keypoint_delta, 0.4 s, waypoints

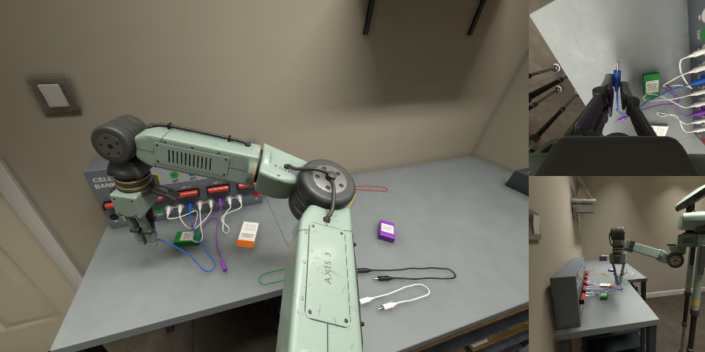R -272 394 369, -9 100 1, 10 0 100, 10. Base. Camera 518, 0 53 85, 100 0 0

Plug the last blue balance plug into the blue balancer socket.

R539466563495499529517499498
